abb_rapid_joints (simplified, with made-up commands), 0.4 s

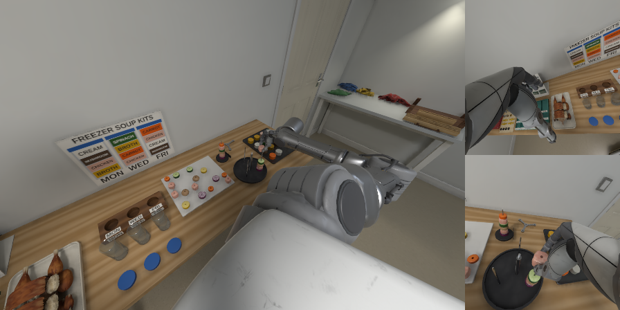R joints -45 54 33 111 53 -47 47, 294 -735 195, 22 19 -96, 66 -75 0, 16, tips 15 29 134, 16 72 135, 7 49 67, -11 47 60. L joints 112 67 -61 113 -87 97 -108, 473 118 636, 0 0 -100, -100 0 0, 104, tips 9 10 133, 25 -112 135, 6 -113 135, -11 -113 131. Torso joints 920. Base. Head -59 43. Camera 94 -73 764, 37 -63 -68, -86 -51 0
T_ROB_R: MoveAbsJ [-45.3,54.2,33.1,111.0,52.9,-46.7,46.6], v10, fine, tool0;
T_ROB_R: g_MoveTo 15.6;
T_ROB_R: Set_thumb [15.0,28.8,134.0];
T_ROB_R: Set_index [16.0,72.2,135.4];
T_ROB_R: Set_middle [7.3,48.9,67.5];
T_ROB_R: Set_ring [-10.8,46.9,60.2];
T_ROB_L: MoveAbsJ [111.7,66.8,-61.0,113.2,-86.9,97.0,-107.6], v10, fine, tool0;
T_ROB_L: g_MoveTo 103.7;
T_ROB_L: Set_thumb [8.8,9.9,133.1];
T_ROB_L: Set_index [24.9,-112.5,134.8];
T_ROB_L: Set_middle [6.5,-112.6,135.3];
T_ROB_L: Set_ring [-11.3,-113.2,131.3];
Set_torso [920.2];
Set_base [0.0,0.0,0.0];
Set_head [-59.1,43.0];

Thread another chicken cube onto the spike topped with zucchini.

T_ROB_R: MoveAbsJ [-45.9,53.8,33.2,110.2,53.8,-45.7,45.2], v30, fine, tool0;
T_ROB_R: g_MoveTo 0.3;
T_ROB_R: Set_thumb [14.0,38.8,131.6];
T_ROB_R: Set_index [17.5,61.5,133.2];
T_ROB_R: Set_middle [7.3,48.1,68.1];
T_ROB_R: Set_ring [-10.8,47.0,60.2];
Set_base [-0.1,0.1,0.0];
